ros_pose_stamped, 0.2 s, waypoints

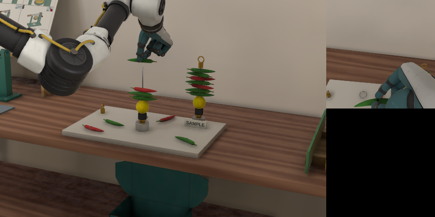R 538 -438 1055, 13 45 -88, 96 -27 0, 0, tips 15 35 124, 16 56 126, 6 45 63, -11 43 55, -22 42 51. Base. Camera -836 -1057 1380, 88 36 -30, 38 -92 2
pose: {position: {x: 0.5384, y: -0.4379, z: 1.0551}, orientation: {x: -0.774, y: -0.585, z: -0.192, w: 0.146}}
gripper: {position: 0.0000}
thumb: {thumb_x: 0.0151, thumb_y: 0.0354, thumb_z: 0.1242}
index: {index_x: 0.0160, index_y: 0.0561, index_z: 0.1257}
middle: {middle_x: 0.0063, middle_y: 0.0447, middle_z: 0.0629}
ring: {ring_x: -0.0105, ring_y: 0.0433, ring_z: 0.0555}
little: {little_x: -0.0220, little_y: 0.0417, little_z: 0.0507}
base: {forward: 0.0000, left: 0.0000, turn_left: 0.000}

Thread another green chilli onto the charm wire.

pose: {position: {x: 0.5381, y: -0.4376, z: 1.0548}, orientation: {x: -0.776, y: -0.583, z: -0.193, w: 0.146}}
thumb: {thumb_x: 0.0162, thumb_y: 0.0464, thumb_z: 0.1206}
index: {index_x: 0.0178, index_y: 0.0445, index_z: 0.1216}
middle: {middle_x: 0.0062, middle_y: 0.0442, middle_z: 0.0635}
ring: {ring_x: -0.0108, ring_y: 0.0437, ring_z: 0.0552}
little: {little_x: -0.0212, little_y: 0.0408, little_z: 0.0515}
